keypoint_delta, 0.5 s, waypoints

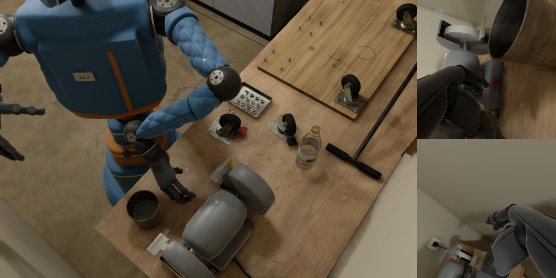R -478 769 484, 89 38 -26, -37 24 -90, 96, tips 17 -13 122, 29 106 124, 6 107 125, -18 107 121. L -144 1100 484, 57 82 3, -20 10 97, 90, tips 17 7 124, 28 -100 125, 6 -100 125, -17 -100 121. Camera 1189, -5 86 51, 100 5 0

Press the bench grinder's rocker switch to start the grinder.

R500500500500500500500500500 L498507500501499497498502505t499500500i500501500m500500500r500500500
